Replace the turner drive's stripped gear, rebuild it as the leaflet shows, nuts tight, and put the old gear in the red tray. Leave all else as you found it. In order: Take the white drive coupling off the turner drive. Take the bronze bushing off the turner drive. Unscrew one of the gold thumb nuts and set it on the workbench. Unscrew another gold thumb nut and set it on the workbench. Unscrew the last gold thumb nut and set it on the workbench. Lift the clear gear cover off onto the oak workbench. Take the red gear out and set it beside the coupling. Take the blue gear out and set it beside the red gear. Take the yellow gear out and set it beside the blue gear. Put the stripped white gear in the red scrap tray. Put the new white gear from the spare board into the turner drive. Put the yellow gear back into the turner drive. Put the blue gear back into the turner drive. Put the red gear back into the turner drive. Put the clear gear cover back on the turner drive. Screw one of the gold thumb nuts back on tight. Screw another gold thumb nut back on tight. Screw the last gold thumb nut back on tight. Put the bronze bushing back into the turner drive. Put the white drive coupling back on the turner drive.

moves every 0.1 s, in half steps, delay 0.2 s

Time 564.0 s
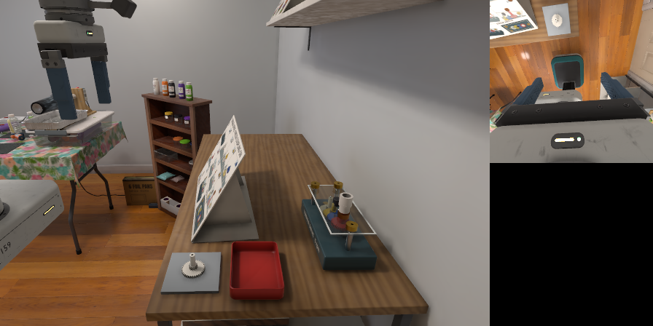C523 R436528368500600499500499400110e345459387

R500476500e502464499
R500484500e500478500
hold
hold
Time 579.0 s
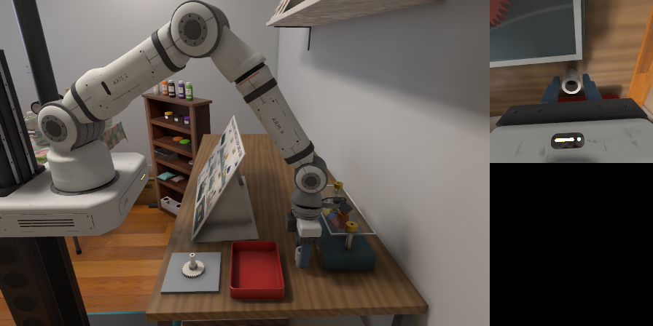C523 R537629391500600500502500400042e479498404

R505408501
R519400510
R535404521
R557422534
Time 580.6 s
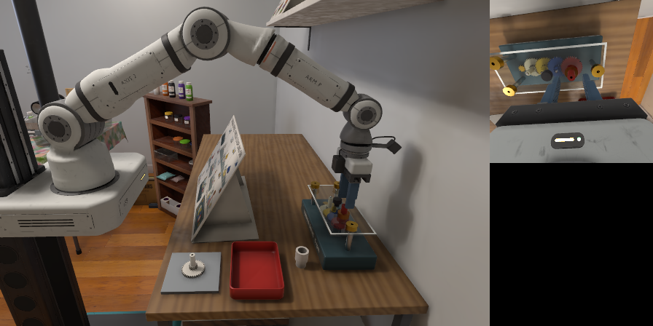C523 R566597407500600500501500400042e481500414

R500512500
R499526498
R497538499
R500540500
R500534500
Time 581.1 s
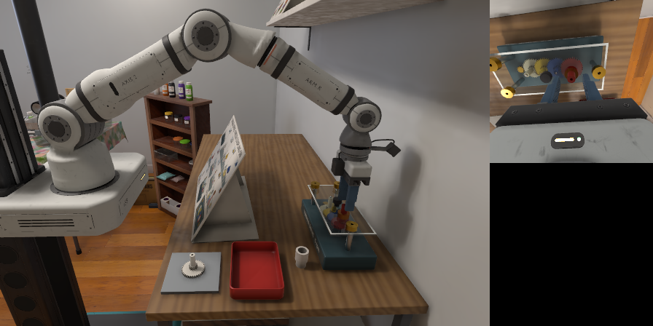C523 R566600407500600500502500400042e482501414

R500524500
hold
hold
hold
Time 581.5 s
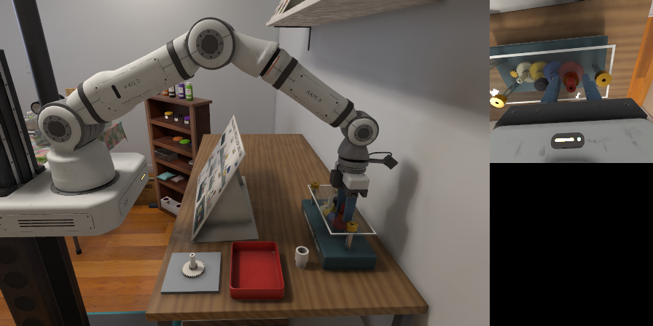C523 R566607407500600500502500400042e484505414

hold
R498500501500500500460
R498500501500500500460
R500500500500500500460
R500500500500500500463
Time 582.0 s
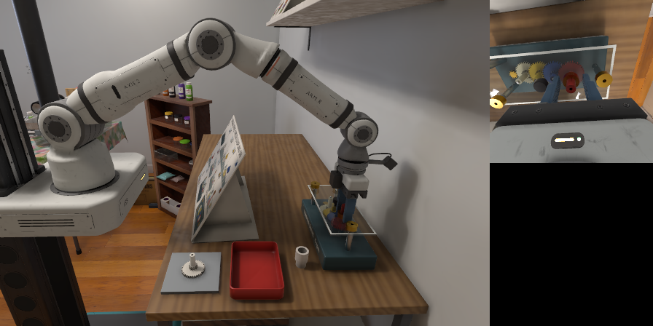C523 R566608407500600500502500400037e484505414

hold
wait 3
R500480500
R500458500
R500438500
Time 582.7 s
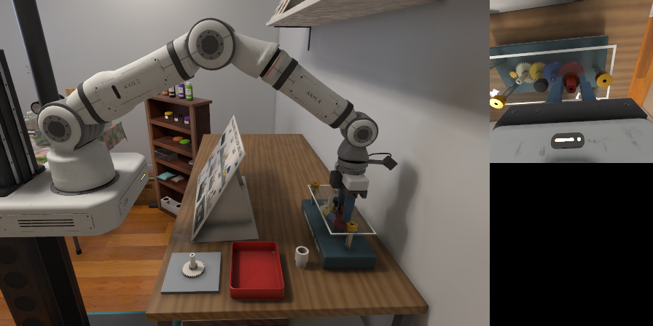C523 R566608407500600500502500400029e483504414

R496436498
R491448489
R480464477
R460480454
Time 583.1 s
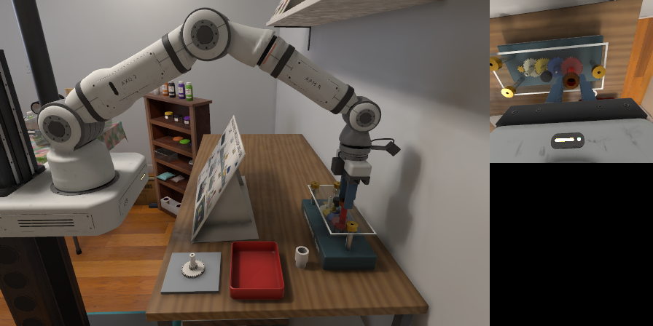C523 R565596407500600500502500400029e480498414

R440492431
R429506416
R428520415
R432542422
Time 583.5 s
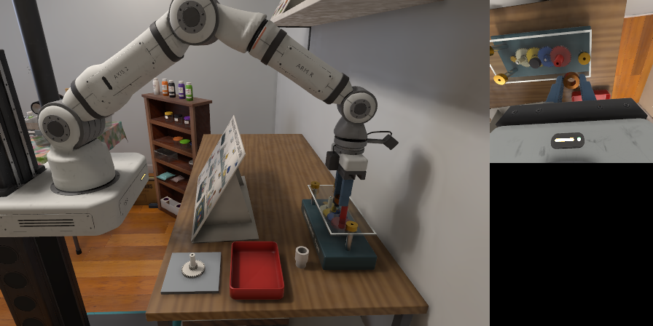C523 R558592398500600500501500400029e475491410

R439560429
R448580442
R461594456
R473602469
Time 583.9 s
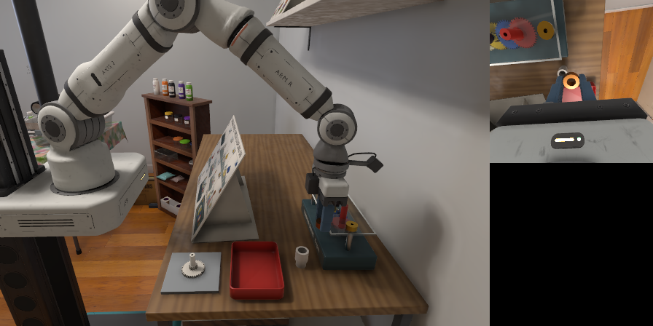C523 R542602380500600501502501400029e471488399

R484602479
R490590490
R495570496
R499546498
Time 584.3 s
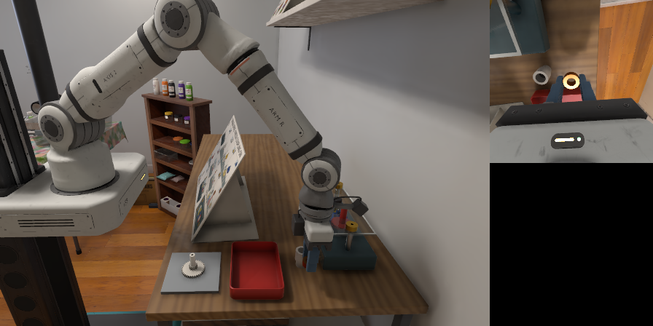C523 R537621374500600501502501400029e475496395

R499528498
hold
R498502501
hold
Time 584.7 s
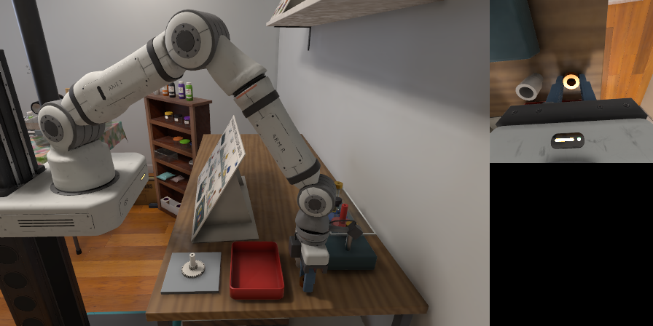C523 R537633373500600500502500400029e479503393

hold
R500502500500500500510
R500502500500500500509
hold
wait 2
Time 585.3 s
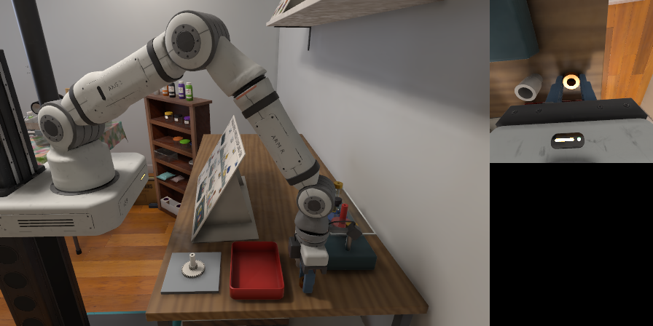C523 R537633373500600500502500400034e479503393

hold
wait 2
R500480500500502500500
R501454502500506500500
R505424504500518500500
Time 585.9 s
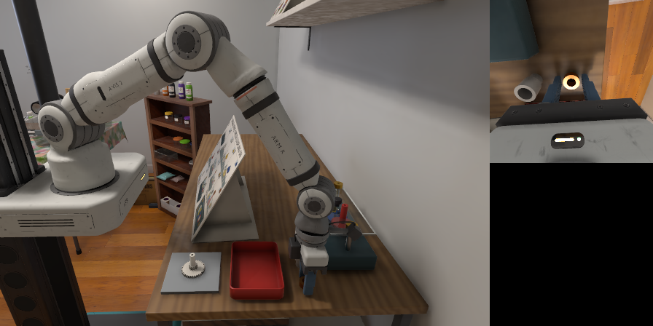C523 R537632373500600500501500400038e478503393

R509404508500534500500
R520394514500560500500
R530400520501586502500
R537418525501606502500
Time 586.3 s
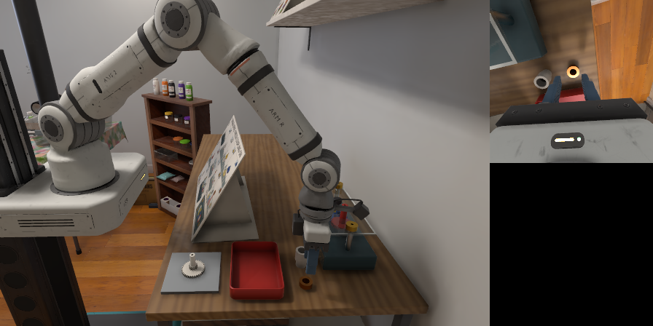C523 R539613375501600500476500403038e473492396

R540438525499616503500
R538458526499618503500
R541470527500618500500
R541480527500620500500
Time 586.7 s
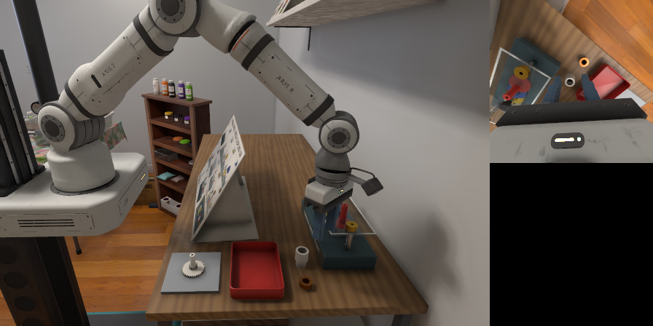C523 R547599380500600500413500450038e472489401

R541484527500620500500
R540490525500618500500
R540494525500618500500
R538500526500620500500
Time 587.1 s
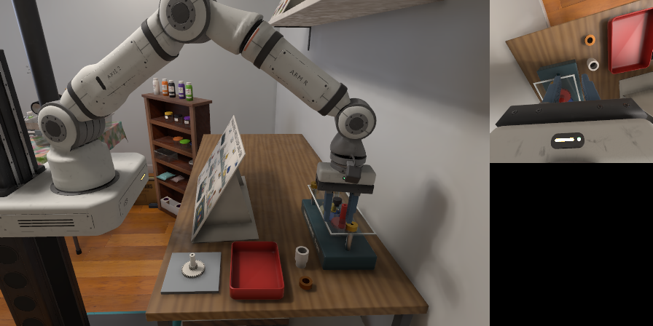C523 R556595386500600500406500533038e475493404

R538506526498616501500
R535518524498602501500
R527526519500584500500
R518528511500554500500
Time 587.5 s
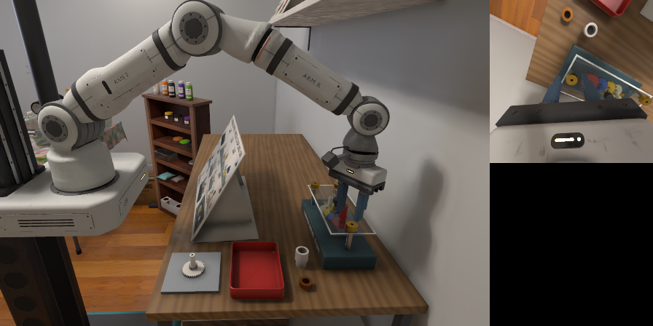C523 R563596391500600500452500588038e479498406

R507524505500524500500
R501516502
hold
hold
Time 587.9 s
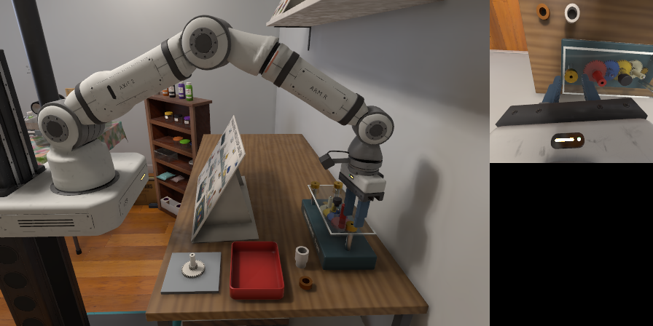C523 R566602393499600500483500599038e483504407

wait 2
R499512498
R499524498
R499528498
R500522500
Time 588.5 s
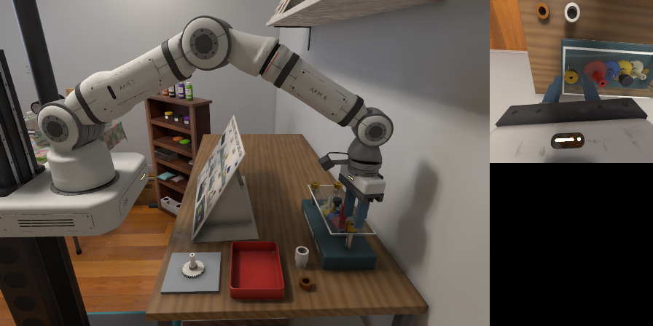C523 R566604393500600500483500599038e483505407

hold
R500502500
hold
hold
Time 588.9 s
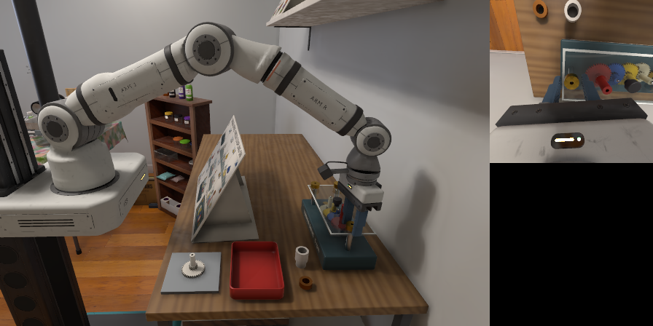C523 R566607393499600500483500599038e484507406

R500500500499500498462
hold
hold
hold
hold
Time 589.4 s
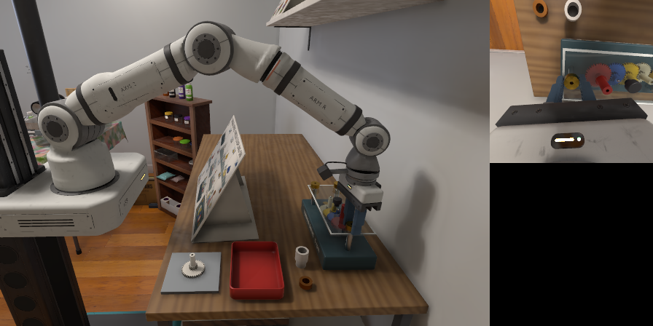C523 R566607393500600500483500599028e484506407

hold
R499498498500474500500
R499498498500428500500
R499498498502392499500
R499498498502378499500
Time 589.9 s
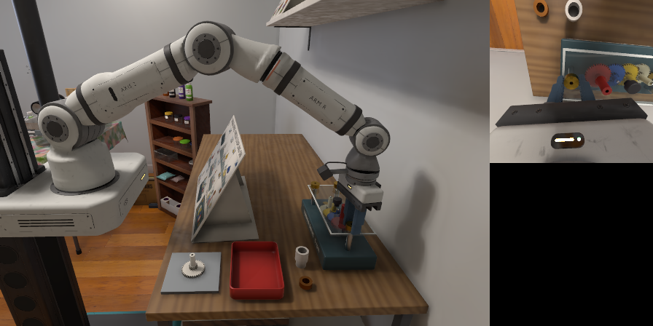C523 R566607393500600500477500597027e484506407

R499498498502378499500
R499498498500378500500
R499498498500378500500
R499498498500378500500
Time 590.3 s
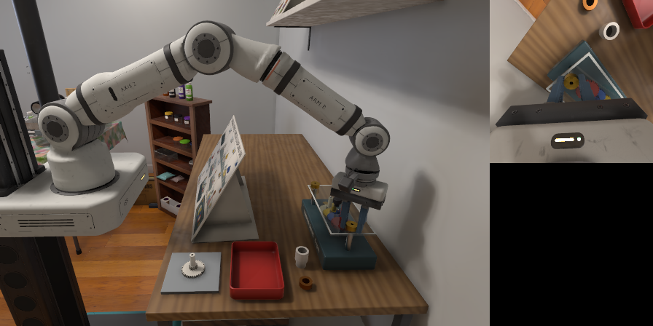C523 R566607393500600500413500549027e484506406

R499498498500378500500
R499498498502376499500
R499498498502376499500
R499498498502378499500
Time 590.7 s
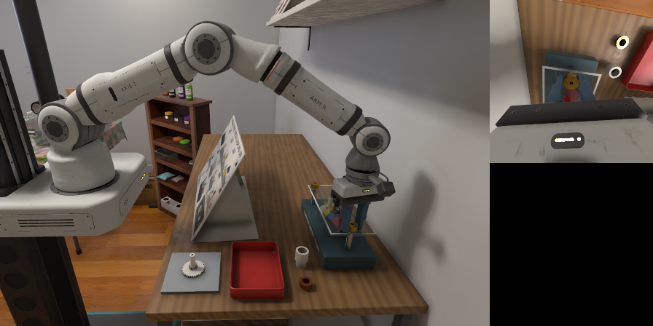C523 R566607393500600500411500454027e484506406

R499498498499378498500
R499498498501378497500
R499498498502378499500
R499498498502378499500
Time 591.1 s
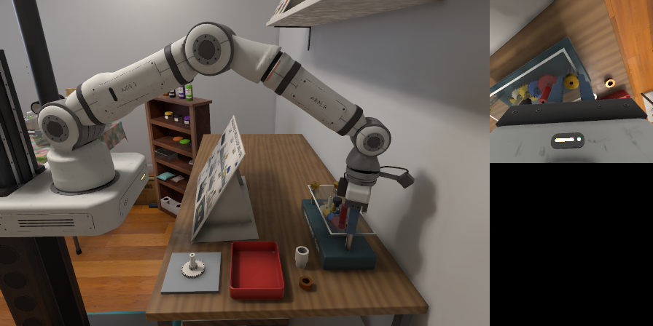C523 R566607393500600500480500402027e484506407

R499498498502378499500
R499498498502378499500
R499498498502378499500
R499498498500376500500
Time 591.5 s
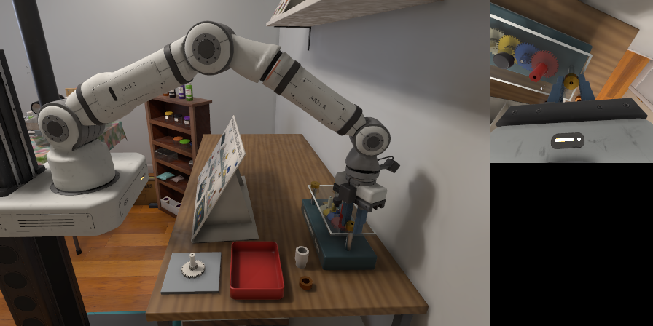C523 R566607393500600500563500422027e484506406

R499498498500376500500
R499498498500378500500
R500498500502378499500
R500498500502378499500
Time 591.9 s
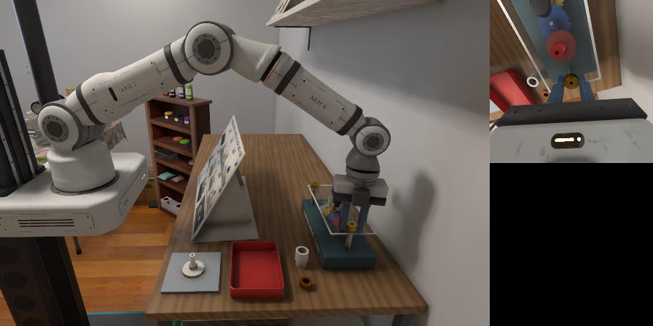C523 R566607393500600500600500500027e484506406

R499498498501378497500
R499498498501378497500
R499498498501404497500
R499498498500450500500
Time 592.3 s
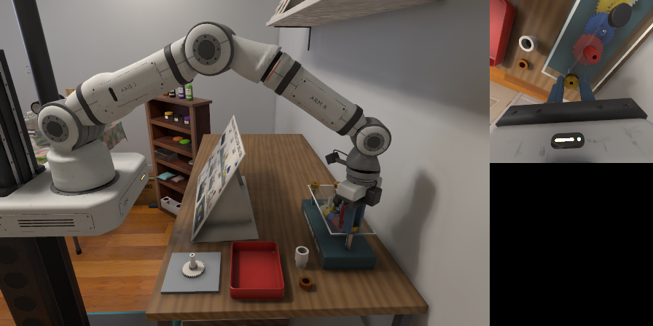C523 R566607393500600500571500570027e484507406

hold
hold
R499498498500502500510
R499498498500512500507
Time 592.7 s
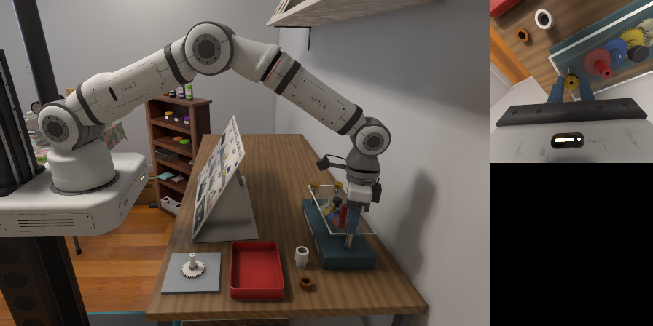C523 R566607393500600500535500594027e484507406

R500498500500552500500
R498500501500592500500
R498500501500616500500
R500500500498622501500
